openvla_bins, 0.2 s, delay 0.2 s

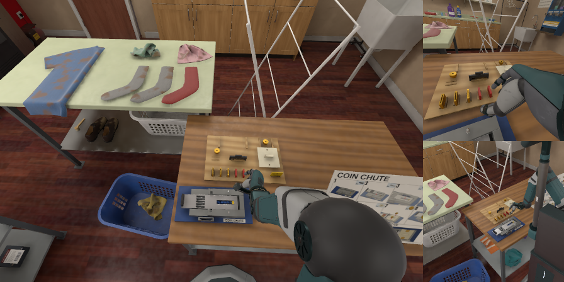R 131 160 788, -43 18 88, 64 -63 44, 30, tips 15 15 125, 15 78 126, 6 43 74. Base. Head 85 55. Camera 826, 0 -58 -82

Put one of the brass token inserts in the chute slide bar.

128 128 128 128 128 128 80 128 128 128 128 128 128 128 128 128 168 130 153 128 128
